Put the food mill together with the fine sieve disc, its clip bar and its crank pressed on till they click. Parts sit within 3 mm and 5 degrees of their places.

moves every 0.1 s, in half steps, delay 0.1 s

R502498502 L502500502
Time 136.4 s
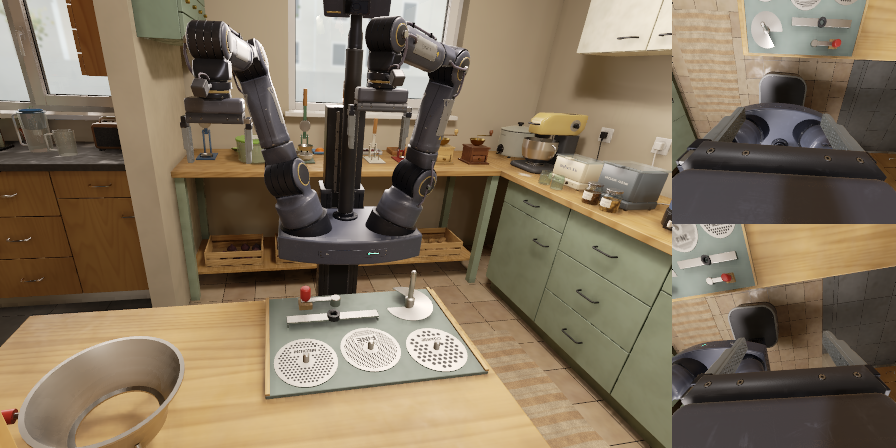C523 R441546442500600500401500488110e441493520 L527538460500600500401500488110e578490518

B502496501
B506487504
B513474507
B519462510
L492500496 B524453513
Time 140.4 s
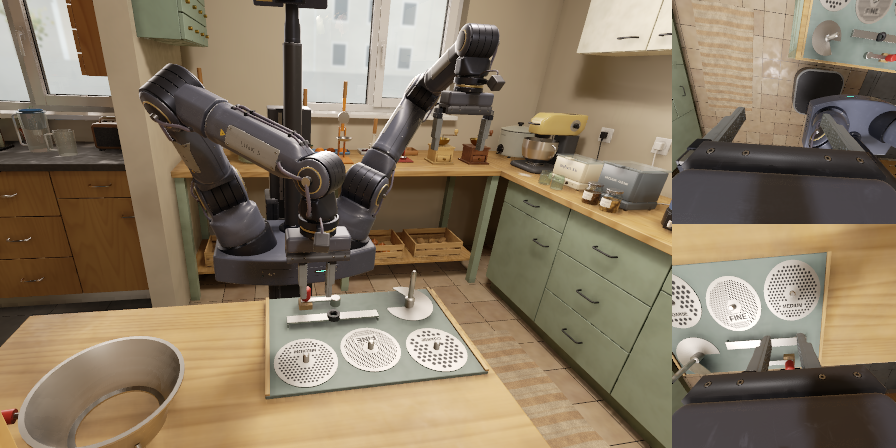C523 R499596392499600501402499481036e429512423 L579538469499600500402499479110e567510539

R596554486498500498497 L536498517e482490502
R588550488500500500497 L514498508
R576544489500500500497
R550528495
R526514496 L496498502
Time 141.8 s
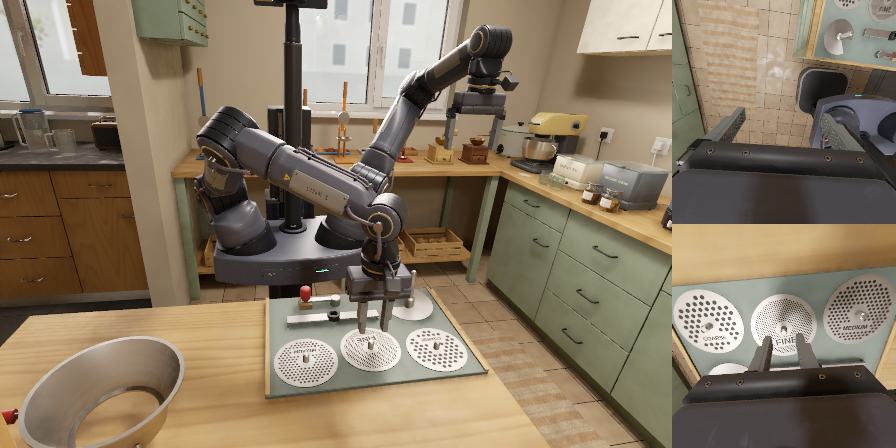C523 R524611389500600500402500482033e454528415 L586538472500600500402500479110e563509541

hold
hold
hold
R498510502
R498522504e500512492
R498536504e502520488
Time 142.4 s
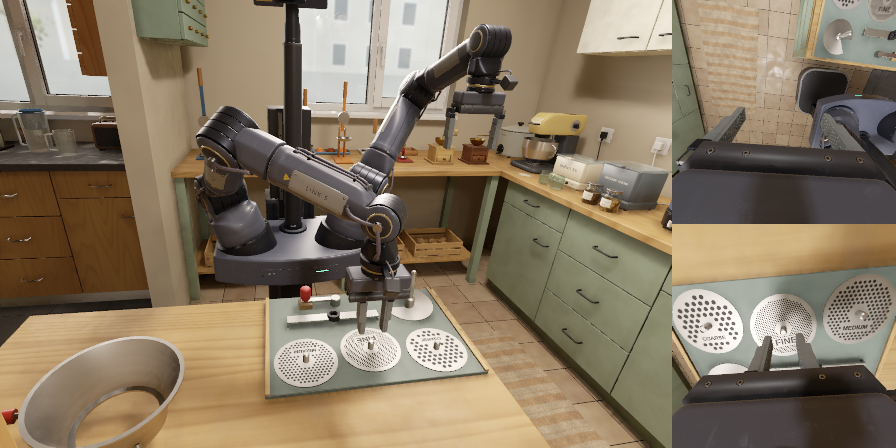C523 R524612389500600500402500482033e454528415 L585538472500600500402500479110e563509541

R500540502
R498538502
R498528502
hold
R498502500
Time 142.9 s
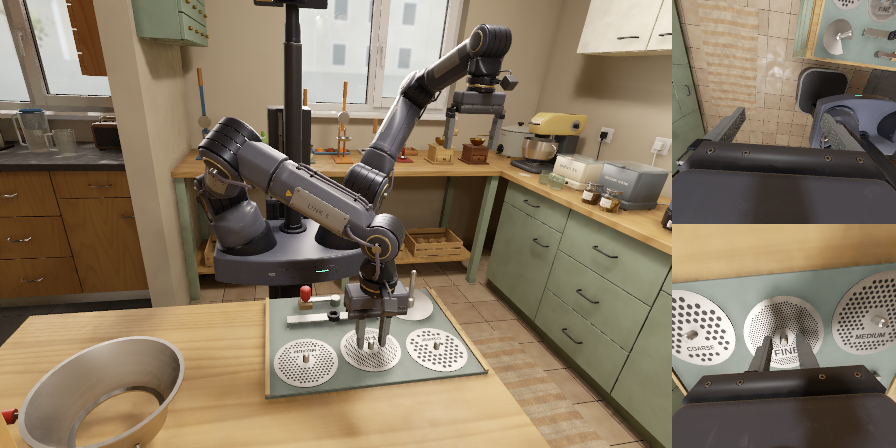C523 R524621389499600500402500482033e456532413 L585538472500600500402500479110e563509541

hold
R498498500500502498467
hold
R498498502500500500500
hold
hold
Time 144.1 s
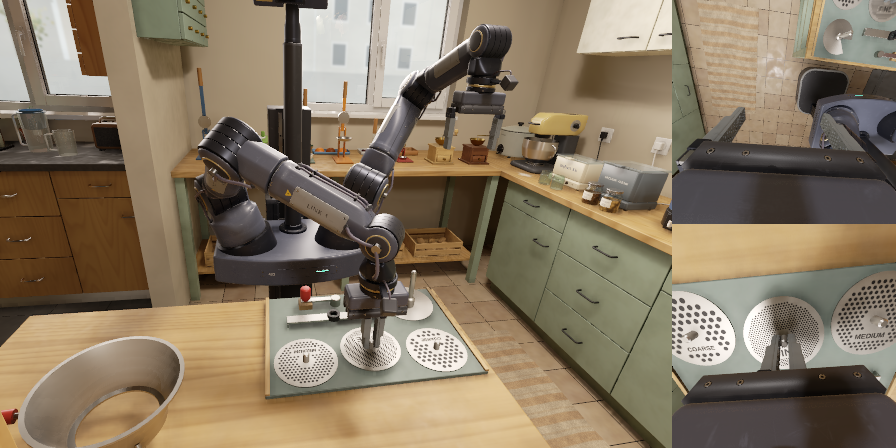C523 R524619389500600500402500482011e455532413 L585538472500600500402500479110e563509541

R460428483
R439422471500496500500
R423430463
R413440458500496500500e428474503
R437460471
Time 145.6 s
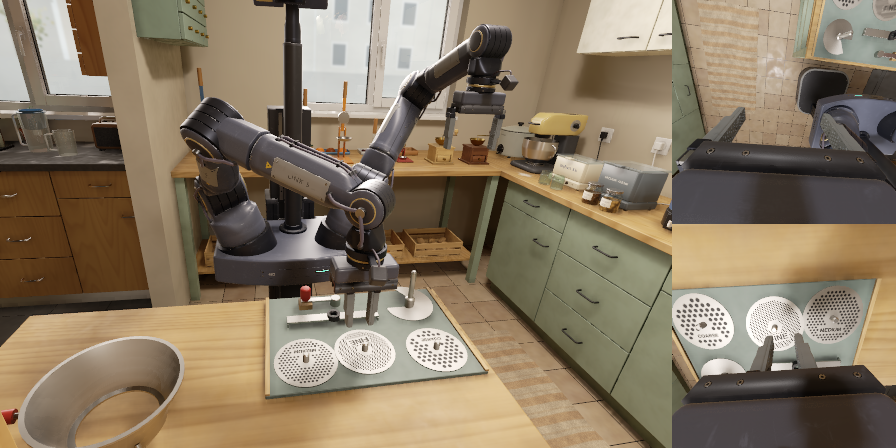C523 R518605385499600500402499479034e448524415 L585538472500600500402500479110e563509541

R510526508
R500510504
R498502502
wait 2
R500510504
R500522504
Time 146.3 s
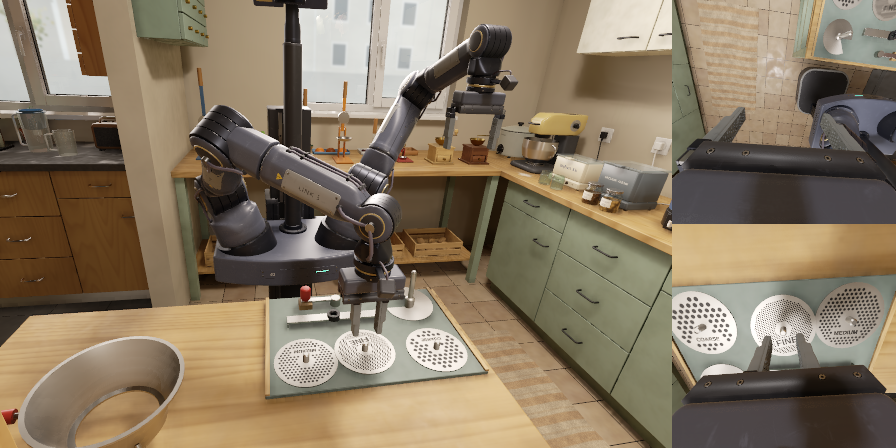C523 R521611387500600500402500479034e452527414 L585538472500600500402500479110e563509541

R500536506
R500542504e502520488
R498538502
R498526502
R498512502
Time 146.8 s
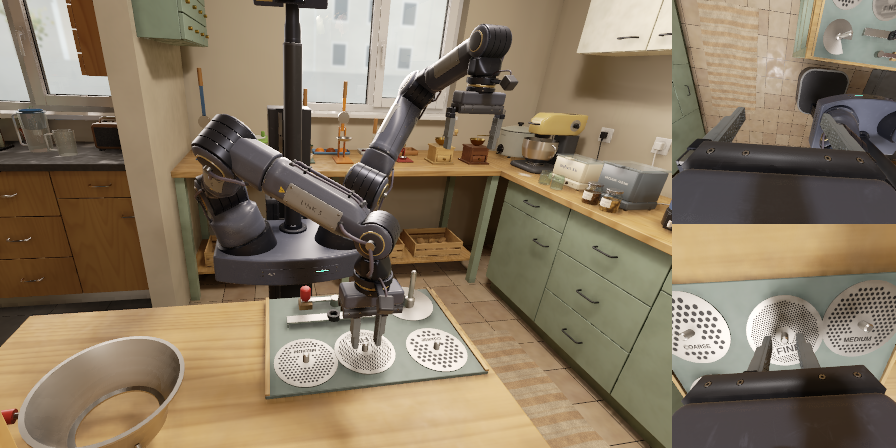C523 R521620387500600500402500479034e453532412 L585538472500600500402500479110e563509541

hold
hold
R498498500500500498466
hold
hold
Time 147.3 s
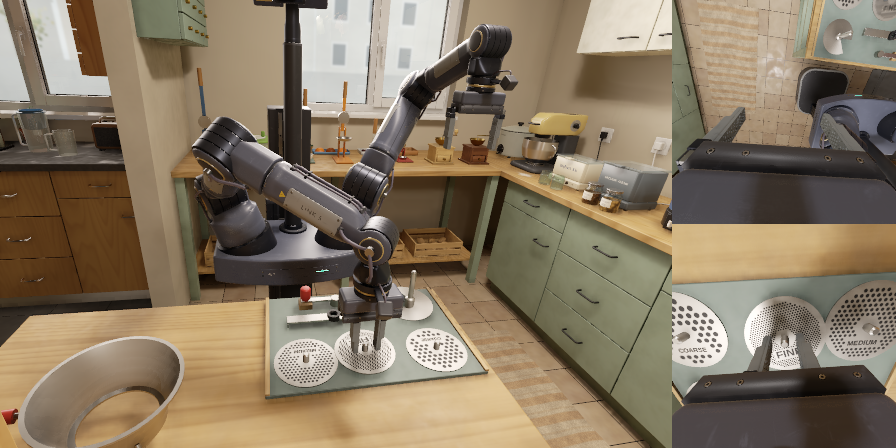C523 R521621387500600500402500479032e453532412 L585538472500600500402500479110e563509541

hold
hold
hold
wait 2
R498486502
R496470500
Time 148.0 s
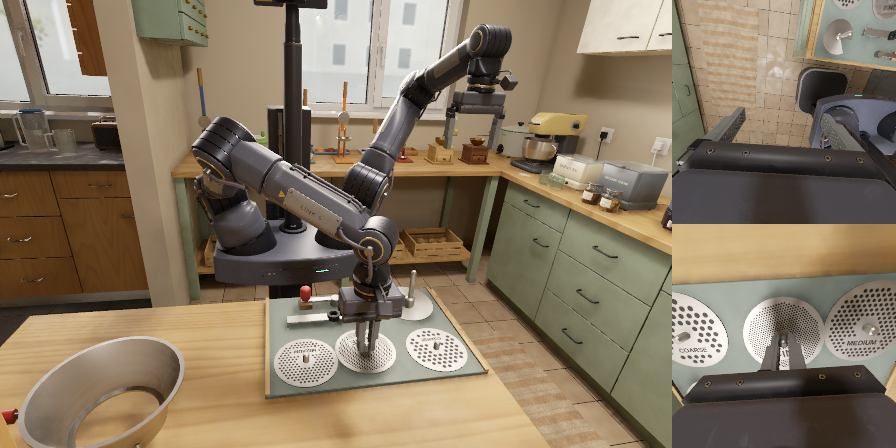C523 R521621387500600500402500479011e453532412 L585538472500600500402500479110e563509541

R484444496500498500500
R468424487
R446420475500498500500
R429428465500496500500
R417440460500496500500e432476505
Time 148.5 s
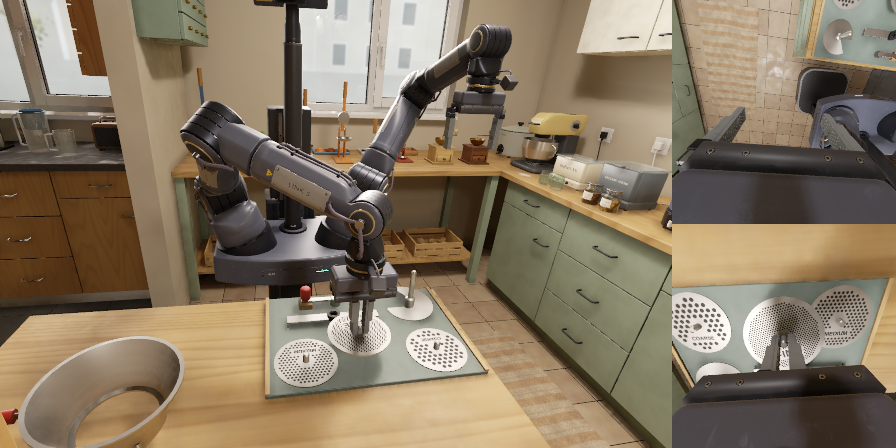C523 R515607384500600500403500477011e447525414 L585538472500600500402500479110e563509541

R409448456500496500500
R405460454
R405464452500496500500
R401472452
R401476450500496500500
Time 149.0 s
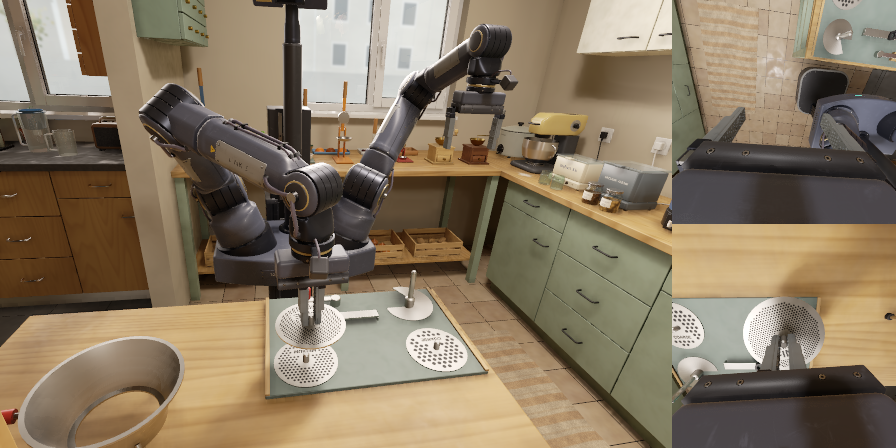C523 R493595373500600500403500474011e429519416 L585538472500600500402500479110e563509541

R401482450500496500500e446502501
R399484450500496500500e448504501
R401490452500496500500e454506501
R401492450e460508499
R401496450498498502500e462512497
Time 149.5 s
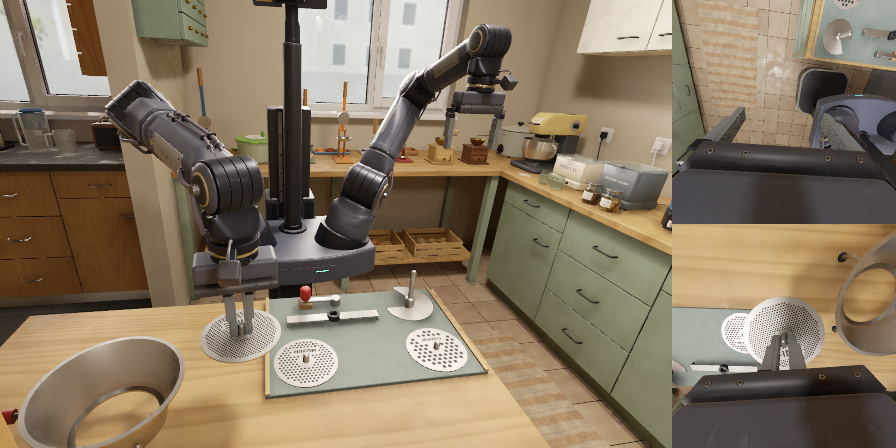C523 R467590359501600500404501470011e415519417 L585538472500600500402500479110e563509541

R399498450498496502500
R399500450
R399502450500496500500
R409504456
R423504463500496500500
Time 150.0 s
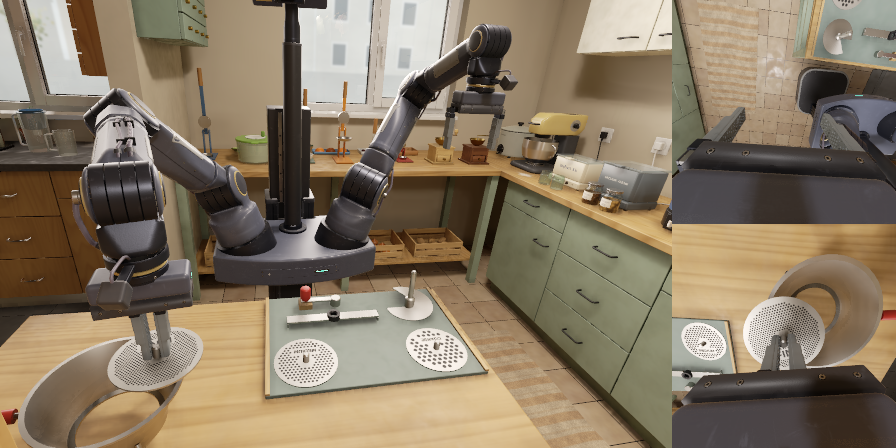C523 R441590346500600500405500468011e406523416 L585538472500600500402500479110e563509541

R450502475
R472502487
R490500498
hold
hold
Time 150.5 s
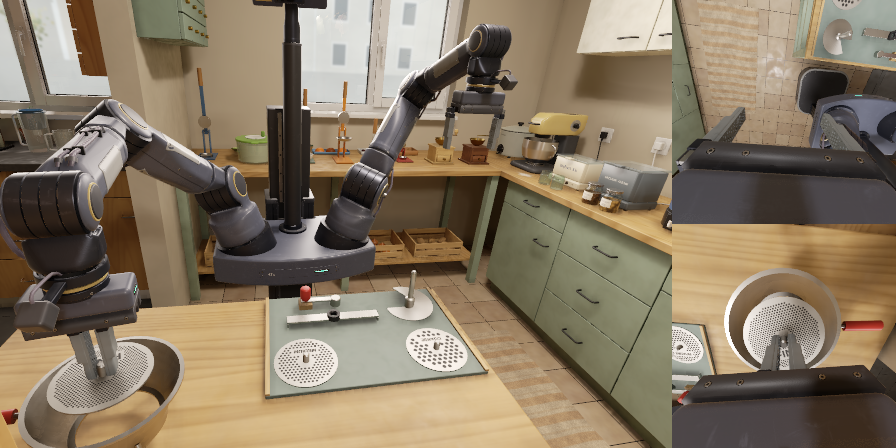C523 R429591340500600500406500466011e404527414 L585538472500600500402500479110e563509541

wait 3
R500498502
hold
hold
R502508502
R502520504
R502540506
R500556506
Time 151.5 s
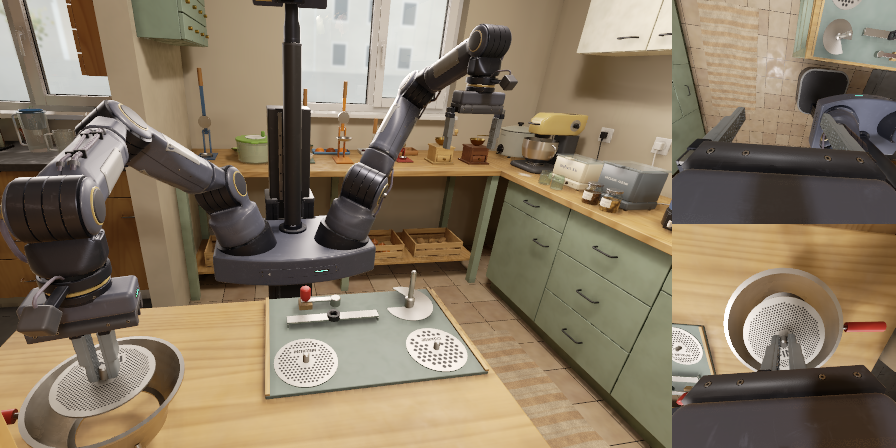C523 R430593340500600500406500466011e404528414 L585538472500600500402500479110e563509541

R500566504e488524490
R500566502
R500552502
R500538502
R500524502
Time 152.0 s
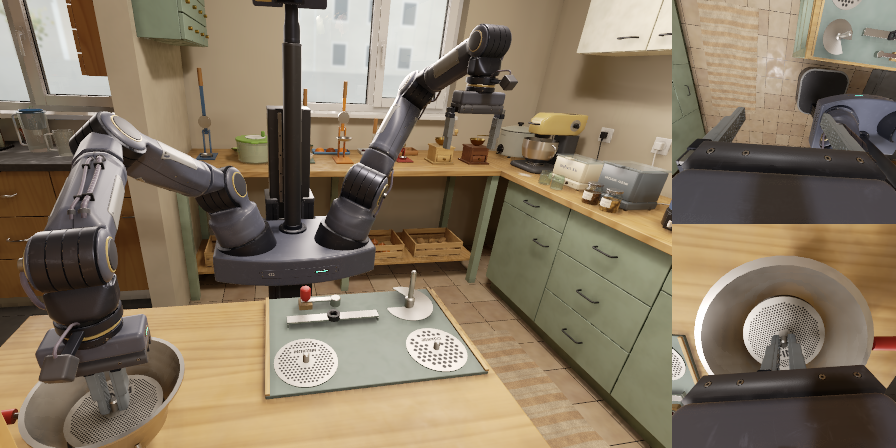C523 R430609340500600500406500466011e402532411 L585538472500600500402500479110e563509541

R500516502500500500523
R500508502
hold
hold
hold
hold
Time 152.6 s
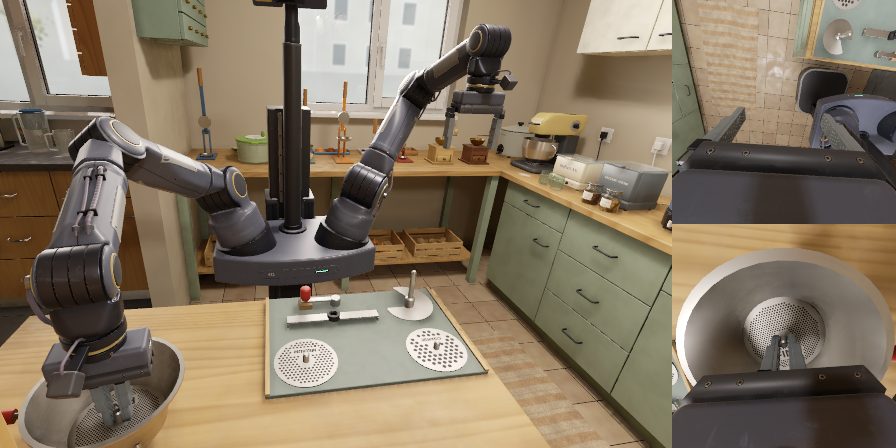C523 R430613340500600500406500466011e402534411 L585538472500600500402500479110e563509541

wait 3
R498500502
hold
hold
R500498502
hold
hold
R500486502
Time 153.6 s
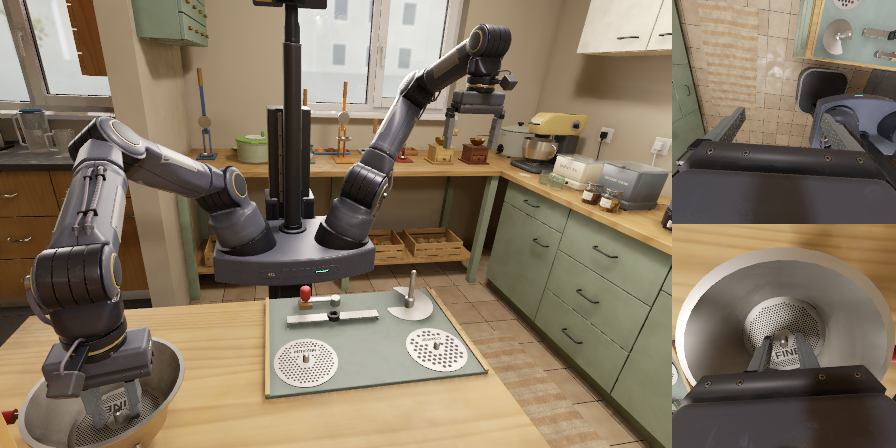C523 R430613340500600500406500466034e402534411 L585538472500600500402500479110e563509541

R500470502
R504442504
R510422510498502500500
R532414525
R551422539500504500500
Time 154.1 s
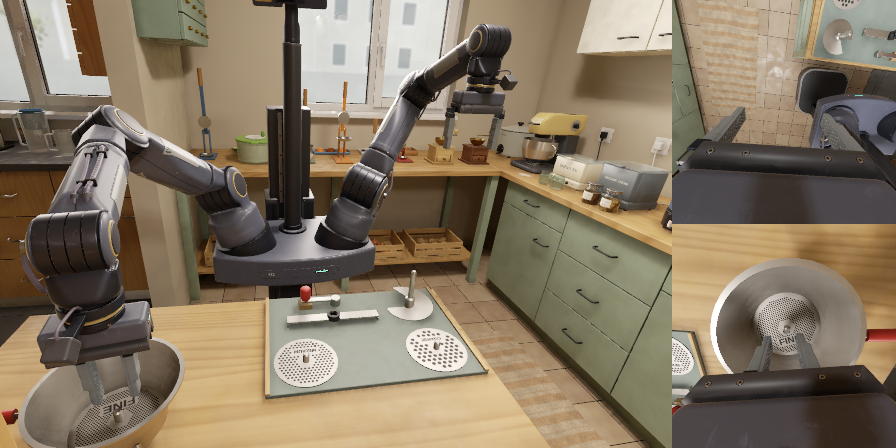C523 R431601342500600499406500467034e403529413 L585538472500600500402500479110e563509541

R571440551e516464522
R581458560500504500500
R585476562500504500500
R589486564
R591492566502504500500
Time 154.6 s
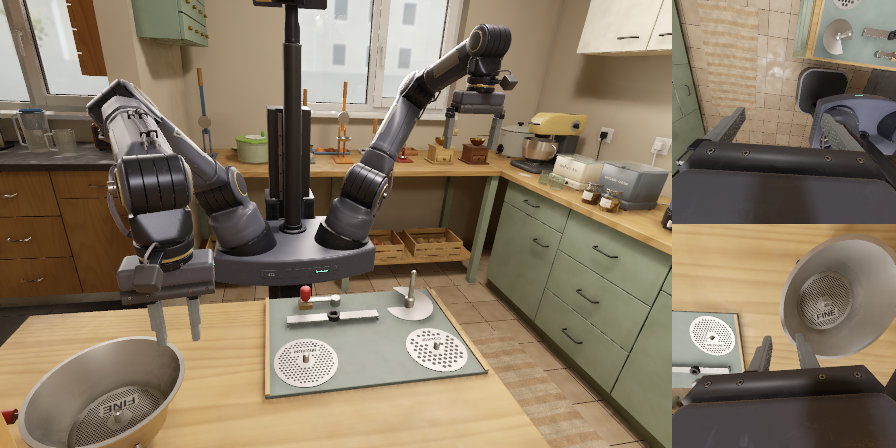C523 R451589355500600499405500470034e407519420 L585538472500600500402500479110e563509541

R589496566
R587500564500504498500
R589502564e532490501
R591502566500504500500e538494497
R589504564
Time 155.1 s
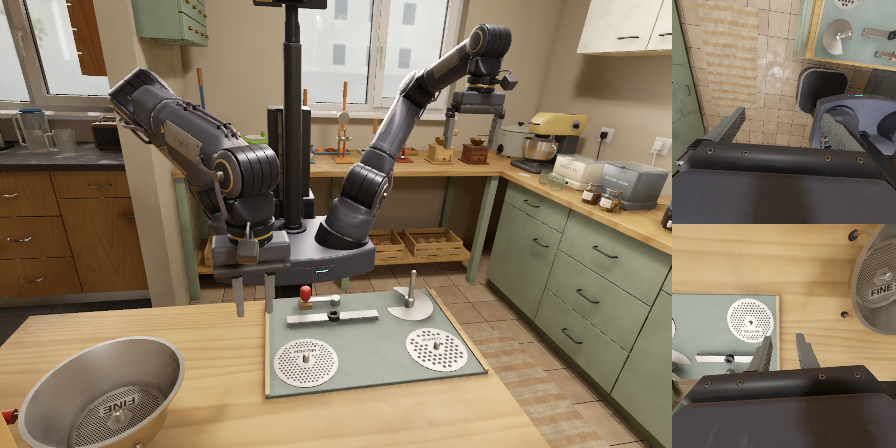C523 R475589372500600500404500473034e415514422 L585538472500600500402500479110e563509541

R589504564500502500500
R587506564500504498500
R589506566
R591506566500504500500
R587504564
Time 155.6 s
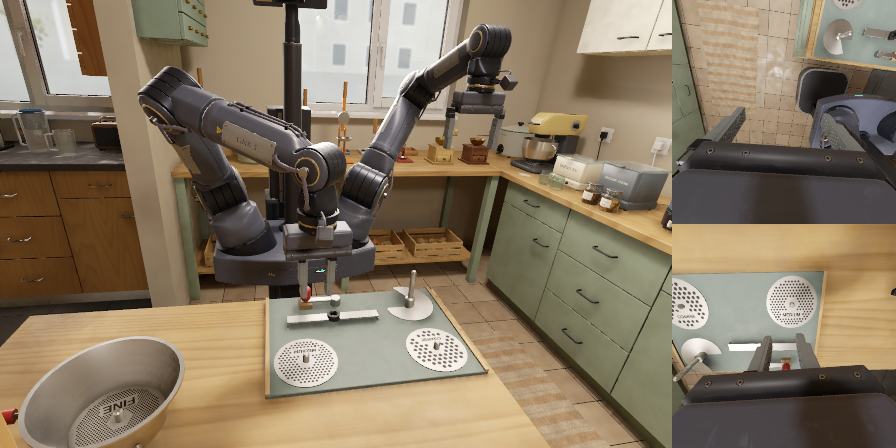C523 R499590388500600499403500476034e429513422 L585538472500600500402500479110e563509541

R589504566500502498500e564510499
R587504564500504498500e564514501
R587504562
R589502564500504500500
R589502566
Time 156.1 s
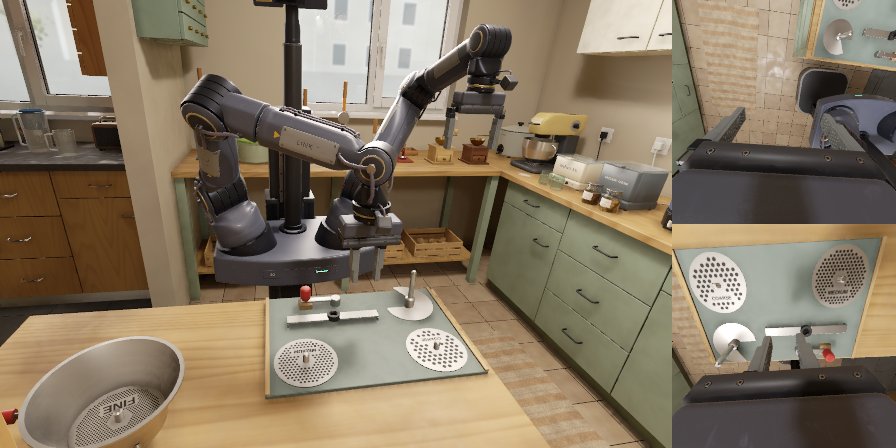C523 R522592405500600500402500479034e446515423 L585538472500600500402500479110e563509541

R587502564500502498500
R587502564500502498500
R575500555500504498500
R565500549e560524521
R543498533e542520513
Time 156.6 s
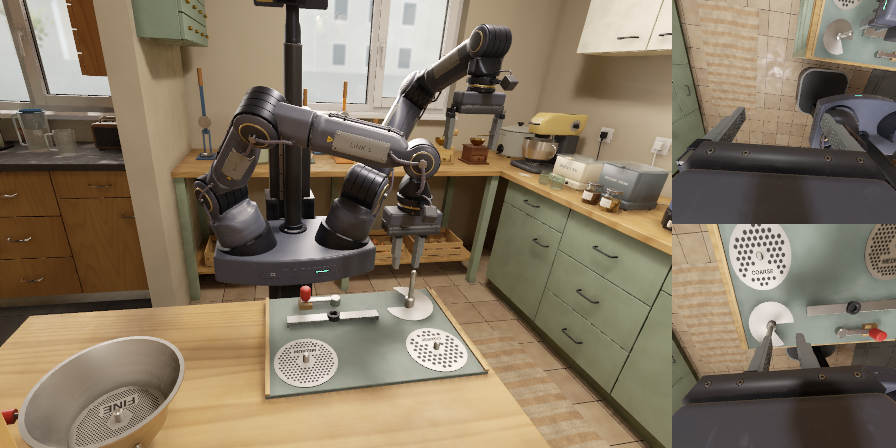C523 R545593420500600500402500482034e466520429 L585538472500600500402500479110e563509541

R524498518
R508498508
hold
hold
hold
hold
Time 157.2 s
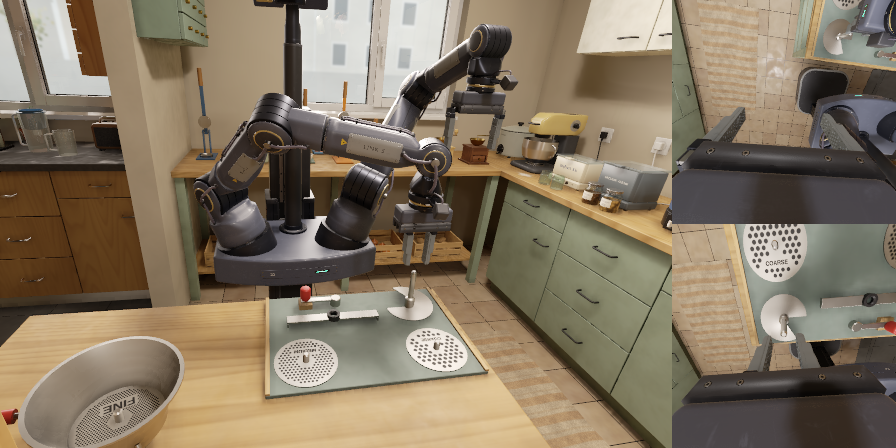C523 R550593424500600500402500482034e472522431 L585538472500600500402500479110e563509541

hold
R496498500
hold
hold
R496498502
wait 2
R498508502
R498518504
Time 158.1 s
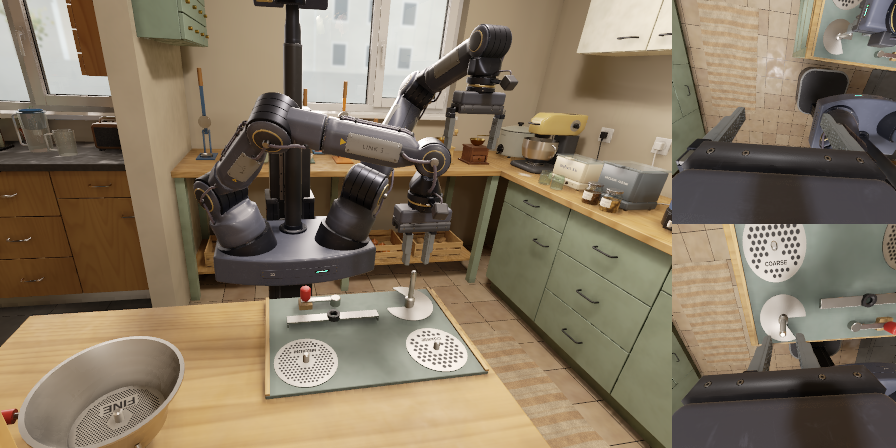C523 R549593424500600500402500482034e472522431 L585538472500600500402500479110e563509541

R498538504
R500550502
R498554500
R498546502
R498534502
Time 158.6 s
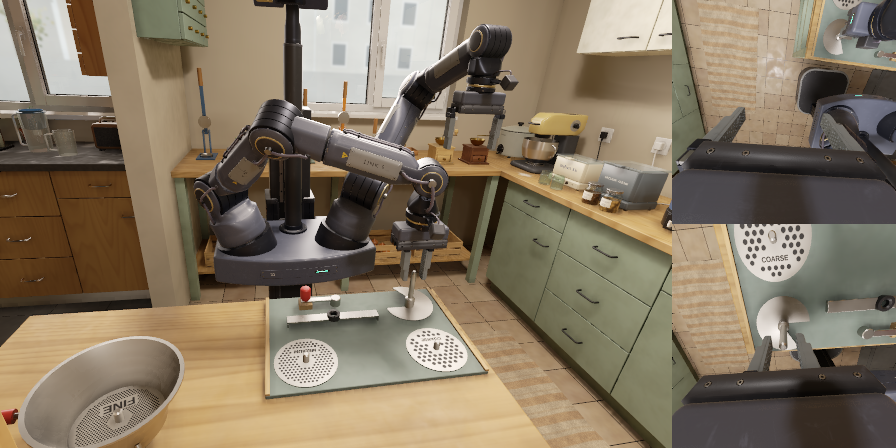C523 R549604424500600500402500482034e473525430 L585538472500600500402500479110e563509541

R498522502
R498512502
hold
hold
R498496502500502500466
hold
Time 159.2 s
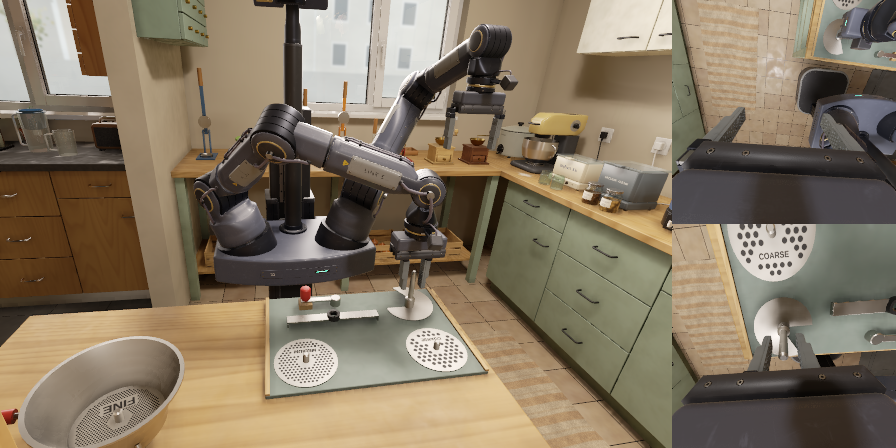C523 R550609424500600500402500482034e474527429 L585538472500600500402500479110e563509541

R498498500500500500500
hold
hold
hold
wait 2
R498486502
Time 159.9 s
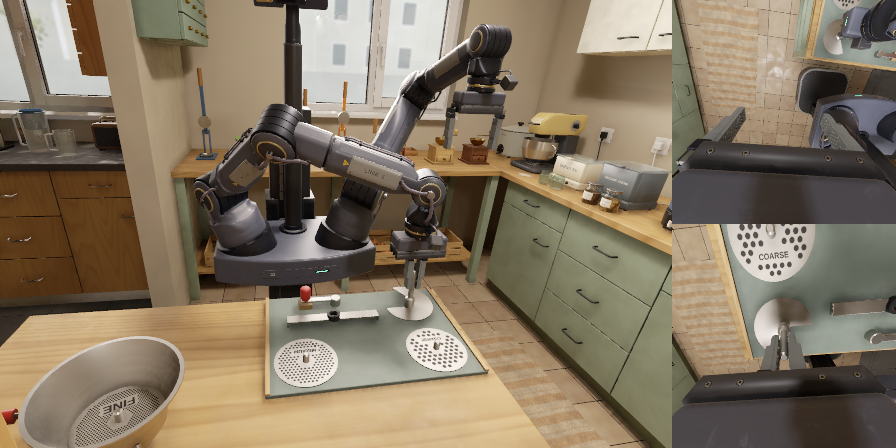C523 R550608424500600500402500482011e474527429 L585538472500600500402500479110e563509541

R498468502
R498438502
R492416500e484476508
R472410483
R447424465500498500500
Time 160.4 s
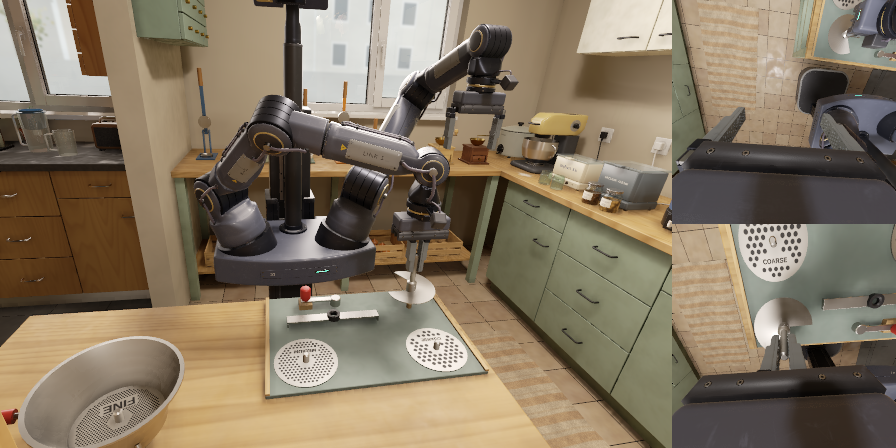C523 R549595424500600500402500482011e472523430 L585538472500600500402500479110e563509541

R427440451
R415454444500496500500
R411464442
R409468440
R407470438500498500500e424484485
